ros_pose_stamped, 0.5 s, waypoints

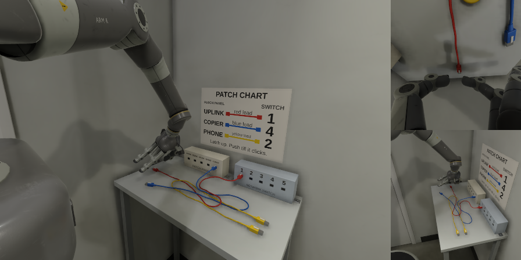R 657 421 63, 0 46 -89, -99 9 5, 24, tips 0 -25 158, 30 123 159, 0 22 160, -30 123 159. Camera 126 -241 421, 75 62 -23, 64 -77 1
pose: {position: {x: 0.6571, y: 0.4205, z: 0.0635}, orientation: {x: -0.650, y: 0.722, z: 0.177, w: 0.157}}
gripper: {position: 0.0235}
thumb: {thumb_x: 0.0000, thumb_y: -0.0246, thumb_z: 0.1578}
index: {index_x: 0.0303, index_y: 0.1229, index_z: 0.1587}
middle: {middle_x: 0.0000, middle_y: 0.0222, middle_z: 0.1603}
ring: {ring_x: -0.0303, ring_y: 0.1225, ring_z: 0.1590}

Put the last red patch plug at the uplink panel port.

pose: {position: {x: 0.6472, y: 0.4445, z: 0.0404}, orientation: {x: -0.698, y: 0.676, z: 0.183, w: 0.151}}
gripper: {position: 0.0236}
thumb: {thumb_x: 0.0000, thumb_y: -0.0251, thumb_z: 0.1581}
index: {index_x: 0.0303, index_y: 0.1251, index_z: 0.1566}
middle: {middle_x: 0.0000, middle_y: 0.0223, middle_z: 0.1602}
ring: {ring_x: -0.0303, ring_y: 0.1260, ring_z: 0.1556}
